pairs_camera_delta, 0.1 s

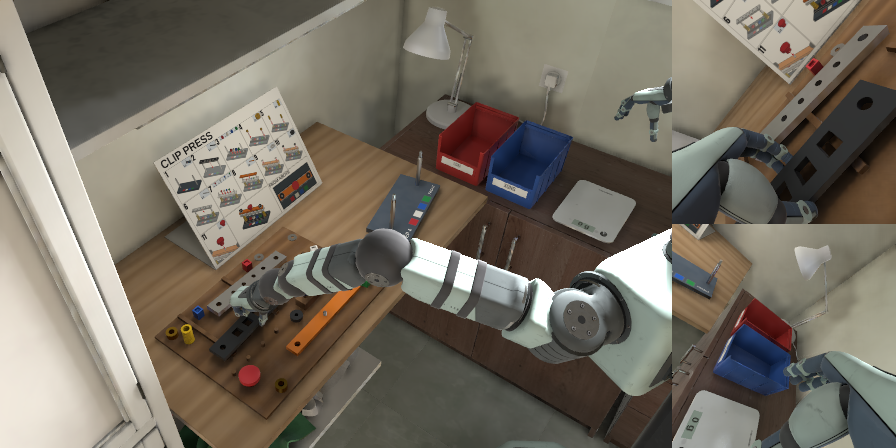R 685 -222 1357, 1 73 69, -47 -60 65, 81, tips 13 -10 103, 18 89 104, 3 90 105, -11 90 102. L -185 204 1318, 1 72 69, 83 38 -41, 38, tips 13 -14 105, 20 -64 105, 5 -65 105, -8 -36 47. Base. Camera 1091, 0 -73 -69

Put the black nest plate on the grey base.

R: position x=+0 y=+0 z=+0 rotation rx=+0.0 ry=+0.0 rz=+0.1 | L: position x=+4 y=-20 z=-16 rotation rx=+0.0 ry=-0.3 rz=-0.4 grip=-15 thumb thumb_x=+2 thumb_y=-26 thumb_z=-7 index index_x=-1 index_y=+15 index_z=-3 middle middle_x=+0 middle_y=+14 middle_z=-4 ring ring_x=+0 ring_y=+0 ring_z=+0
